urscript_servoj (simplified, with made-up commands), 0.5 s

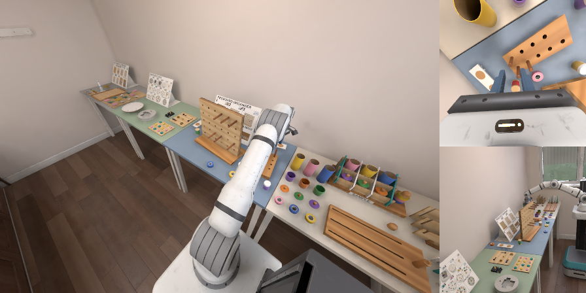R joints 83 58 57 -3 63 -62, 135 -715 160, -4 -4 -100, 34 94 -5, 32. Torso joints 553. Base. Head -51 42. Camera -24 84 790, 47 -57 -67, -78 -63 0
servoj([1.4513, 1.0088, 0.9941, -0.0504, 1.1061, -1.0850])
rq_move(181)
set_torso([0.553])
set_base([0.000, 0.000, 0.0000])
set_head([-0.8881, 0.7394])

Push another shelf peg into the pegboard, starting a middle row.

servoj([1.4758, 1.1123, 0.8656, 0.0028, 1.1714, -1.1588])
